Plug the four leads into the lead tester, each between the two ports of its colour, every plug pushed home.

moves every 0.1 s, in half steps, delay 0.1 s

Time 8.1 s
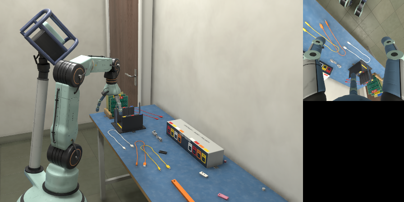C520 R448647617500600501434500575142t500418647i571541647m429541647e416577537

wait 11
R500498500e501506498
Re501514498
Re503520497
Re503526497
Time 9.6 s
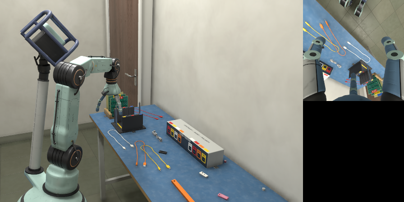C520 R448647617500600501434500575142t500418647i571541647m429541647e416580536

R500498500e505530497
Re505536497
Re507540498
Re509544498
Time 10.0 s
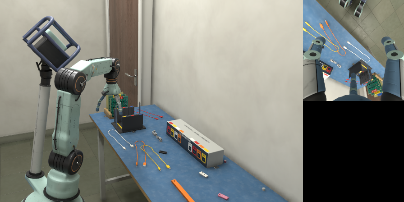C520 R448647617500600501434500575142t500418647i571541647m429541647e418588536

Re511546499
Re512546502
Re511546503
Re513546504
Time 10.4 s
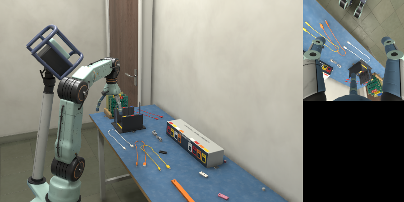C520 R448647617500600501434500575142t500418647i571541647m429541647e420598536

R498500501e513542504
R498502501e511538505
Re509530505
Re506526506
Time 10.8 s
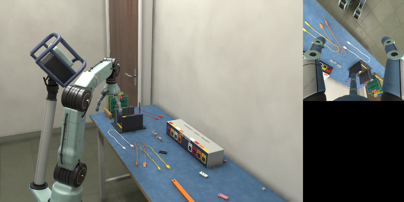C520 R448647617500600501434499575142t500418647i571541647m429541647e423606537

Re506520506
R502502501
Re501506502
hold
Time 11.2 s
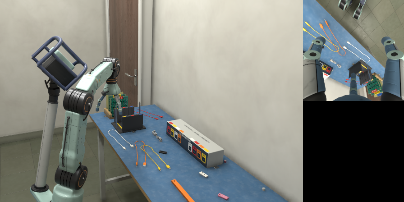C520 R448647617500600501434499575142t500418647i571541647m429541647e423609538

hold
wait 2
B501501500
B502504500
B504507500
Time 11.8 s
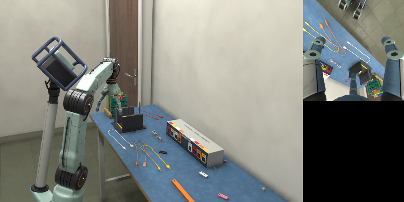C520 R448647618500600501434499575142t500418647i571541647m429541647e423609538

B507511500
B509514500
B511518500
B512521500
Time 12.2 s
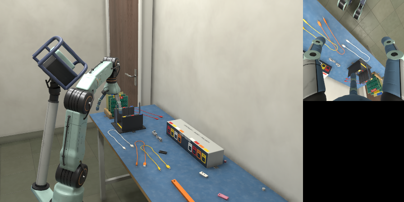C520 R447647624500600501434499575142t500418647i571541647m429541647e422609545

B514523501
B515526501
B517528500
B518530500
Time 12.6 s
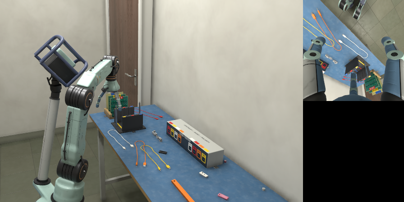C520 R444647636500600501434499575142t500418647i571541647m429541647e420609558

B520532500
B521534500
B521536501
B522537501
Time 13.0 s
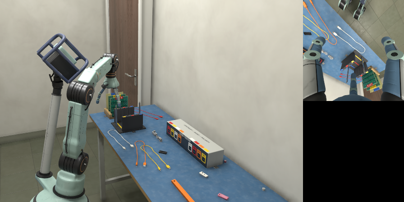C520 R442647653500600501434499575142t500418647i571541647m429541647e417609575

B523538500
B523539500
B523538500
B523538501
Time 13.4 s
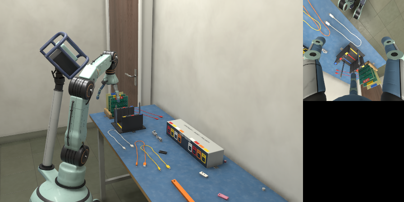C520 R438647672500600501434499575142t500418647i571541647m429541647e413609595

B523538501
B522537500
B521536500
B521535500
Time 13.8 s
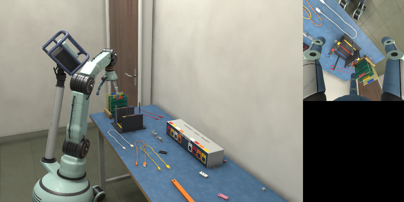C520 R434647692500600501434499575142t500418647i571541647m429541647e410609614

B520533501
B519531501
B517528500
B516526500
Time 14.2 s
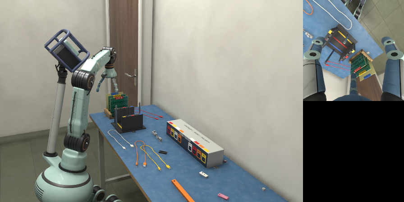C520 R431647708500600501434500575142t500418647i571541647m429541647e407609630

B514524500
B512521500
B511518500
B509515500
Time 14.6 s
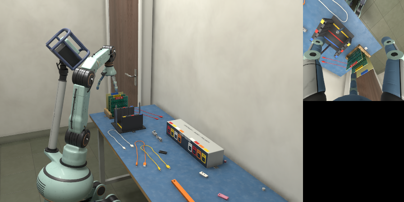C520 R429647721500600501434500575142t500418647i571541647m429541647e405609641

R500500500 B507511500
B505508500
hold
B500501500
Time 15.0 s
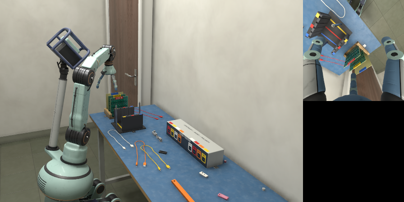C520 R428647725500600501434500575142t500418647i571541647m429541647e404609645

hold
hold
hold
hold
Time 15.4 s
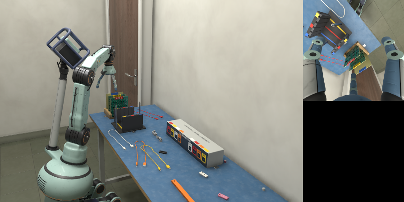C520 R428647725500600501434499575142t500418647i571541647m429541647e404609645

R530500497500508500500t500503500i497498500m503498500
R566500491499518502500t500512500i490494500m510494500
R595500477501534504500i490494500m510494500
R610500460500548506500t500510499i491495499m509495499
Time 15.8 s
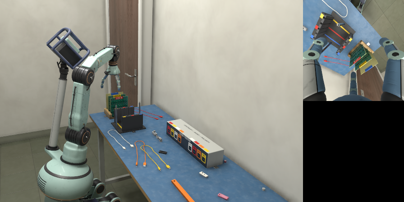C520 R440647722498600501445498583128t500428647i562536647m438536647e403609649

R611500438500560506500t500507499i491495499m509495499
R601500422500568506500t500506500i490495500m510495500
R587500412500572506500t500505500i489494500m511494500
R575500410503572505500t500506500i489494500m511494500
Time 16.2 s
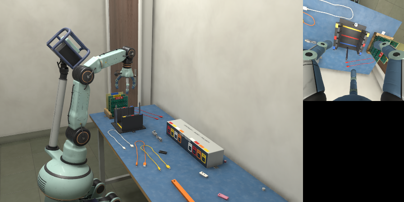C520 R463647707493600504492495600105t500436646i551530647m449530647e401610654

R567500412503572505500t500507500i490494500m510494500
R562500412503572505500t500508500i490494499m510494499
R559500417505572504500t500509500i490494495m510494495
R554500420505572504500t500509500i490494491m510494491
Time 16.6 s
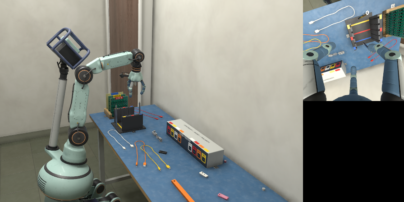C520 R477647688492599513545492589079t500446646i538522645m462522645e402610657

R552500418505572504500t500509500i488493487m512493487
R552502420506570502500t500512496i490494491m510494491
R549502421506572500500t500512492i490494495m510494495
R547500422507572498500t500512489i491495498m509495498
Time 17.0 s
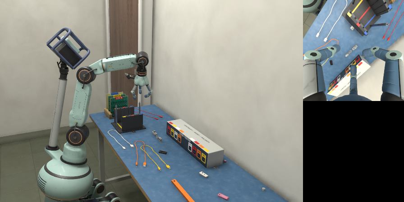C520 R489647671499598521585489552050t500460643i525515633m475515633e406611659

R546500424507572498500t500512490i495497499m505497499
R544502424507570498500t500510494i495497500m505497500
R544502425507570496500t500507497
R544502424506572495500t500505499
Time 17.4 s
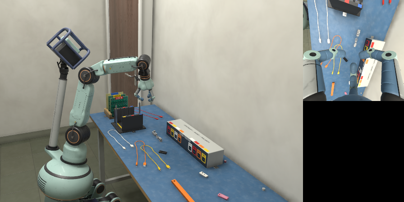C520 R499647654513596524599486499031t500473633i518511633m482511633e410612658

R544504425504570493500t500505500
R544504425504570493500t500505500
R544506424504572493500t500504499i497498498m503498498
R544510424502570492500t500507496i491495494m509495494
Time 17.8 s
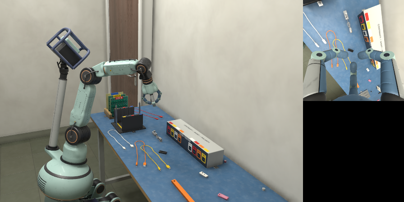C520 R510648637529594517583484447025t500478633i517510633m483510633e414612655

R542514423501570490500t500502499i497498498m503498498
R544518424499570489500t500500501i503502502m497502502
R545522422498572491500
R543528419498572491500
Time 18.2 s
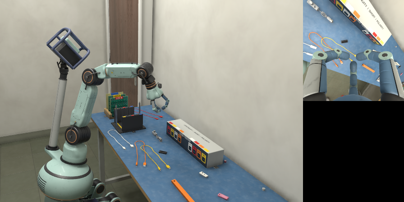C520 R520652619539592499543481412021t500481632i516509632m484509632e418613653

R541538419497572491500
R539552420494570492500
R528574427494570492500
R517596436492570493500
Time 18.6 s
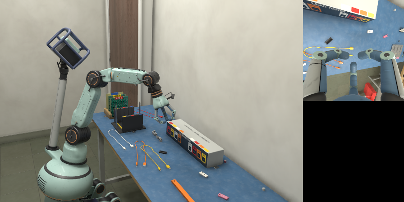C520 R528664601538589476490478403024t500480632i517510633m483510633e425615649

R502612452492568493500
R491622468491564495500
R481624480492550498500
R477620487494538498500
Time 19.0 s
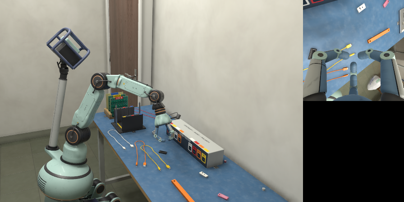C520 R526689591525587457447475419024t500480632i517510633m483510633e431618649

R480596490497520497500
R485568493498506499500
R490536497
R498510499500500500500
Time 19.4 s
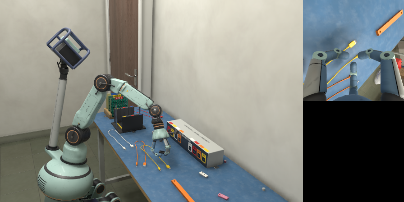C520 R523705590521586453439474425024t500480632i517510633m483510633e434620648

hold
hold
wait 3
R515524500
R526544495
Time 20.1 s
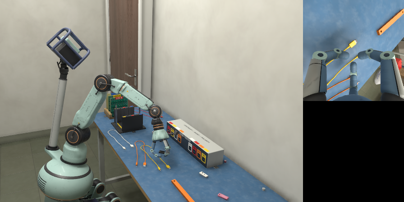C520 R523705590522586453439474425024t500480632i517510633m483510633e436620648

R525546487
R515534479
R507524485
R502520494
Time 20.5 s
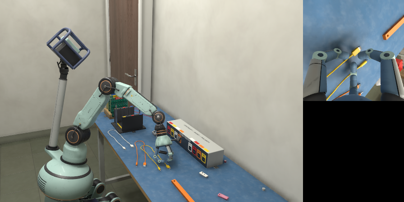C520 R528714587521586453439474425024t500480632i517510633m483510633e442624645

R500516500
R500512500
R500510500
Rt500499501
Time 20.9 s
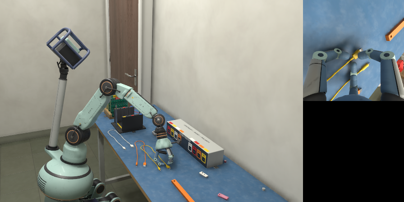C520 R528717587522586453439475425023t500481632i517510633m484511632e443624645

hold
Rm499499501
Rt500504502i496497500m503496501
Rt500504501
Rt500504501i495497500m504497500
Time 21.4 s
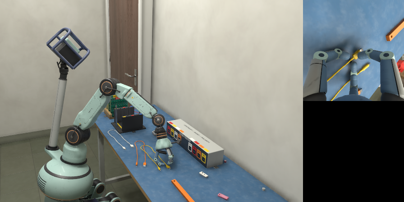C520 R528717587522586454439475425017t500484633i515508633m486509633e443624645

Rt500504500i495497500m504497500
Rt500504500i495498500m504497500
Rt500504500i495497500m504497500
Rt500504500i495497499m504497500
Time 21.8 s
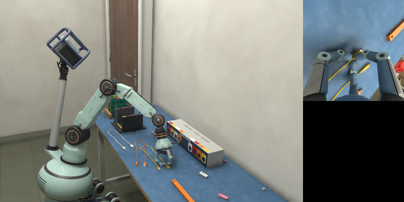C520 R528717587522586454439475425007t500489632i510506633m490506633e443624645

Rt500504500i499500499m502498500
Rt500500501i499500500m501500500
Rt500503497i495498497m505497496
Ri494497497
Rt500504497i493496496m507495495
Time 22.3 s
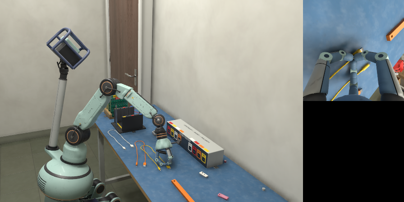C520 R528717587522586453439474425003t500491633i508505632m491505633e443624645

Rt500505497i494497497m507495495
R500508500
Rt500506496i494496496m508494494
Rt500506496i493496496m509494493
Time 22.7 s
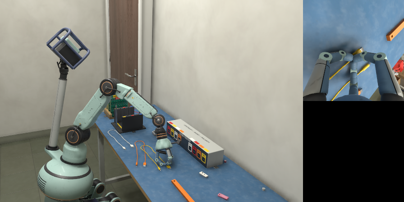C520 R528717587522586453439474425001t500491632i506503630m492506633e443624645

R501510498t500507495i492495495m510493492
hold
Rt500508495i491495494m511492491
hold
R499506498t500509494i490494493m513491490
R499502498t500509493i489493492m513491489
R501494498t500510492i488493491m514491488
R501482498t500511492i488493490m515490487
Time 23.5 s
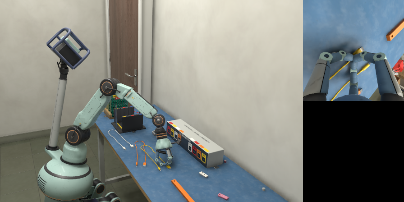C520 R528717587521586453439474425000t500491633i505503631m492505633e443624645

R500470500t500512491i487492489m516490486
R499456502
R500446500
R500448500i486492489
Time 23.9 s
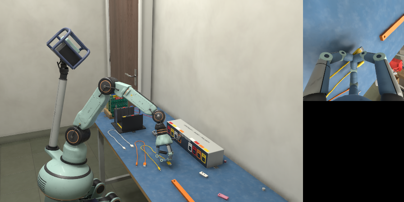C520 R528708587521586453439474425000t500491633i505503631m492505633e440622646

R500456500
R500474500
hold
hold
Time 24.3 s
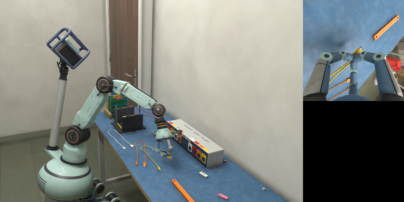C520 R528701587521586453439474425000t500491633i505503631m492505633e438621646

hold
R499472504508496502500
R500438506515492507500
R501408511523480513500
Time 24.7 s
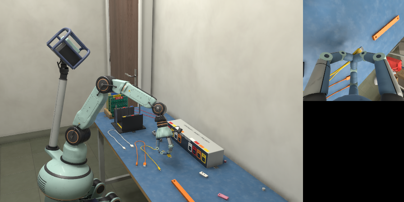C520 R528695587521589458442477422000t500491633i505503631m492505633e437621645

R501390517532470518500t500513490i485492487m517489484
R498388535535462521500t500515488i484491485m519488481
R495400557534454525500t500516487i482490483m521487479
R491424585528450525500t500517486i481489482m522487478
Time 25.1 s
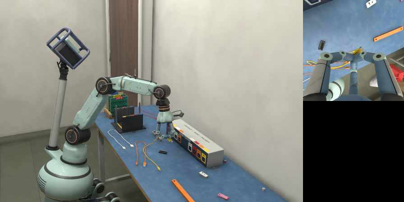C520 R527672596513598485469490405000t500491633i505503631m492505633e440623639

R489452605522448525500
R487474617514446521500
R486490623509444513500
R483502624503442503500
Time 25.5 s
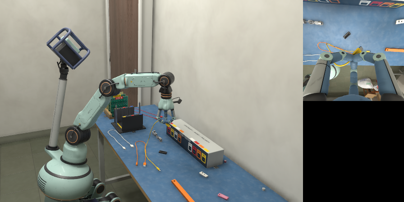C520 R524665621502600498510498401000t500492633i505503631m493506634e441623644

R484516621500444492500
R489534612498446479500
R494550603500448471500
R498570583505452464500
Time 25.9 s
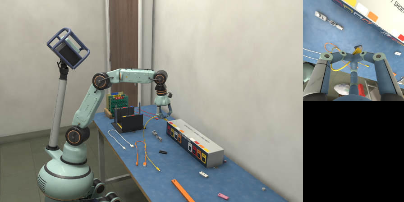C520 R521672646515599500549493413000t500492633i505503631m493506634e426616655

R504592562507456456500
R509600540511462455500
R511598526513468458500
R510586514514476462500
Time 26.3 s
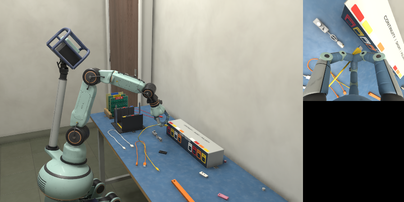C520 R523693657543589516569479431000t500492633i505503631m493506634e414613658

R508570507511484470500
R510560503508492481500
R509550505
R505530504t500514489i484491486m518488483
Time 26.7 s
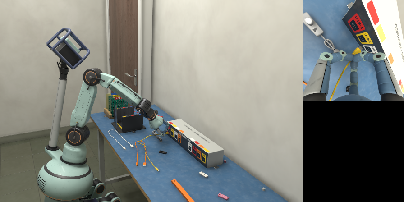C520 R525706659554581525571473435000t500492633i505503631m493506634e417613657

R500510500501500498500t500512491i486492488m516489485
hold
hold
hold
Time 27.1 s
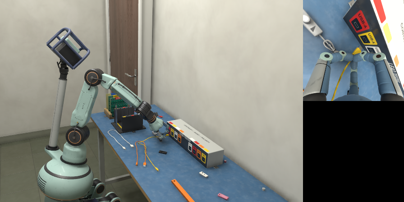C520 R525707659554580525571473435000t500491633i505503632m493506634e418614657

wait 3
R501500502
R506502508506504495500
R510504514511506493500
R512504516510506495500
